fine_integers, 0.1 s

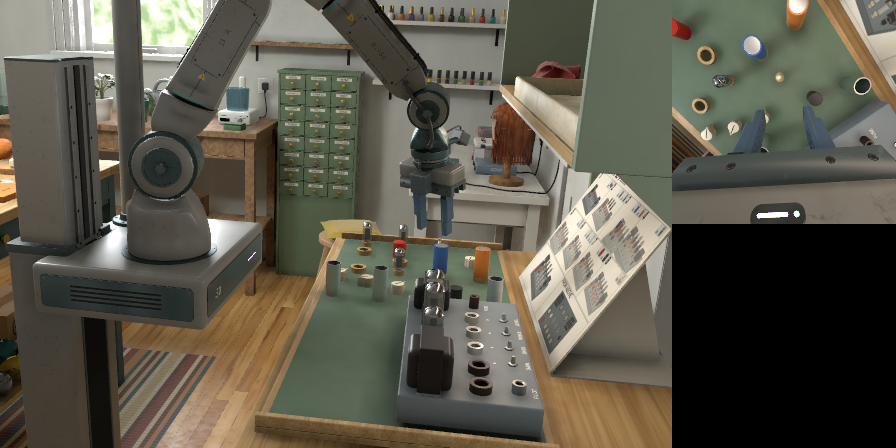R 519 129 147, 11 16 -98, 85 -53 0, 44. Base. Camera 545 -1118 496, -16 95 -28, 98 17 4
51924,12880,14659,-26552,-14765,-2640,4370,0,0,0

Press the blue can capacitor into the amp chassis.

52787,18323,12748,-28399,-11376,-2814,4370,2,2,4
